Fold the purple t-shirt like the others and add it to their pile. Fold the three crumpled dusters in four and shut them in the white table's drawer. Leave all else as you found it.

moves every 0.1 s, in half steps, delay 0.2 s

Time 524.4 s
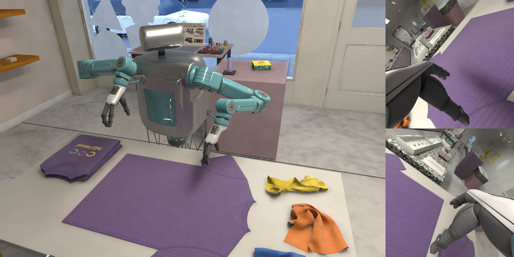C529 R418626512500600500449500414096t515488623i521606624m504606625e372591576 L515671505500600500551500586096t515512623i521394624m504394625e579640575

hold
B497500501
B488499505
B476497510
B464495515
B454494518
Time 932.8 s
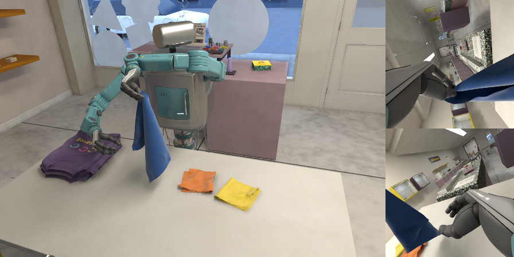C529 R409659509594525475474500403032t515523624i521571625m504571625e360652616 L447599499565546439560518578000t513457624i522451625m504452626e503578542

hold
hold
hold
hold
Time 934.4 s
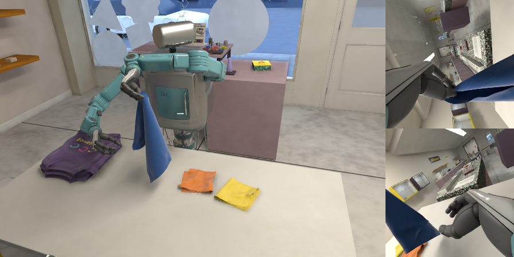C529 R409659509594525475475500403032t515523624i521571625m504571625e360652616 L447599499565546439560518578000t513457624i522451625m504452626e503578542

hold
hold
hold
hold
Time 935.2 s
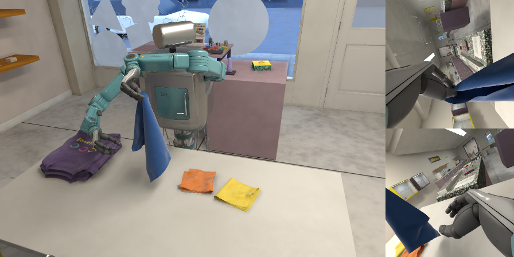C529 R409659509594525475475500403032t515523624i521571625m504571625e360652616 L447599499565546439560518578000t513457624i522451625m504452626e503578542

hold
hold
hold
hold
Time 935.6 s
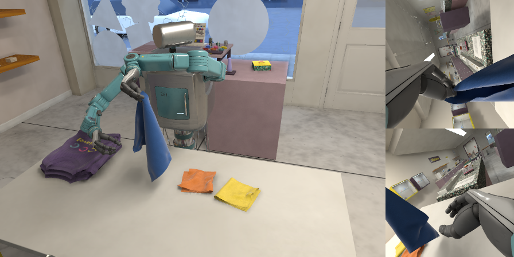C529 R409659509594525475475500403032t515523624i521571625m504571625e360652616 L447599499565546439560518578000t513457624i522451625m504452626e503578542

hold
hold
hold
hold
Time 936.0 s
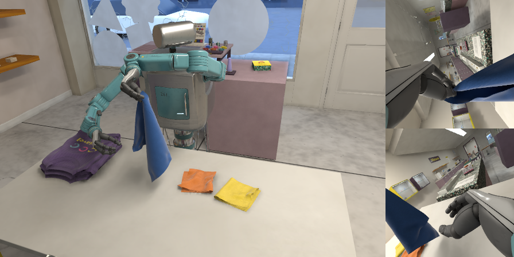C529 R409659509594525475475500403032t515523624i521571625m504571625e360652616 L447599499565546439560518578000t513457624i522451625m504452626e503578542

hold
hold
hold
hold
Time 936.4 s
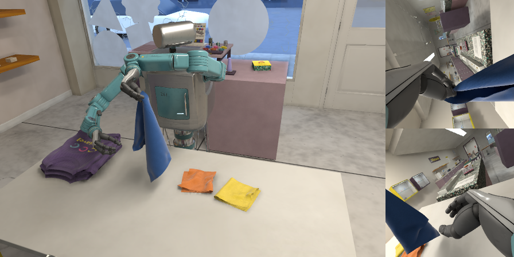C529 R409659509594525475475500403032t515523624i521571625m504571625e360652616 L447599499565546439560518578000t513457624i522451625m504452626e503578542

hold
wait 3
R502500496500496500500 L500500500500508500500
R506500492500490500500 L500500498500516500500
R508498490500488500500 L502500494500520500500
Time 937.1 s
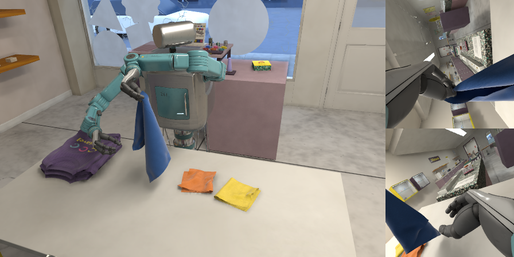C529 R410659509594525476476500403032t515523624i521571625m504571625e361652615 L447599499563546438562518576000t513457624i522451625m504452626e504578542

R508498492500490500500 L500500494500520500500
R506498492500490500500 L500500496500520500500
R508498492500488500500 L500500496500520500500
R508498490500488500500 L500500494500518500500
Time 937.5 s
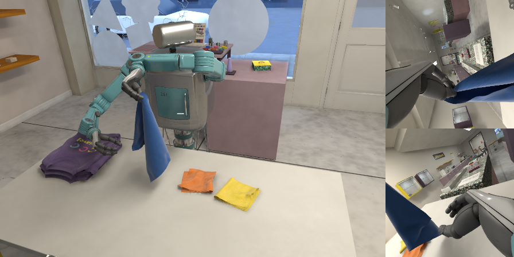C529 R411658507595525484484500401032t515523624i521571625m504571625e364652611 L446599497553546429572519566000t513457624i522451625m504452626e510578540

R508498492500490500500 L500500494500518500500
R506498492500490500500 L500500494500520500500t506464481e532498495
R508496492500490500500 L502500496500520500500
R508498490500488500500 L502500494500520500500
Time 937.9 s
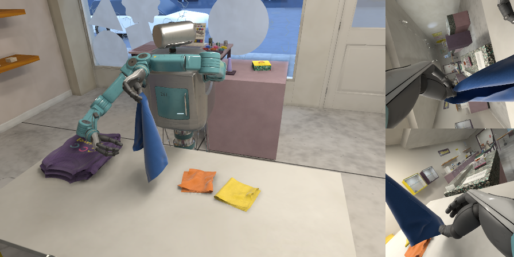C529 R413658506596525492492500400032t515523624i521571625m504571625e367651606 L446599496543546422581519556000t513457625i522452625m504452626e517579538

R508498490500488500500 L500500494500520500500
R508498492500490500500 L500500494500518500500
R506498492500490502500 L500500494500518500500
R506498492500490502500 L502500494500520500500
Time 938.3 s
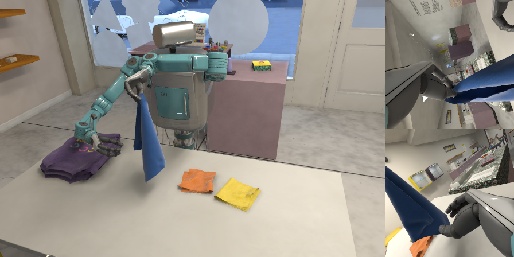C529 R415657504597525500500500400032t515523624i521571625m504571625e370649600 L446599495531546417588519544000t513457625i522452625m504452626e524580537

R508498490500490500500 L502500494500520500500
R510498490500488500500 L500500494500520500500
R508496492500488500500 L500500494500520500500
R506498492500490500500 L502500494500520500500
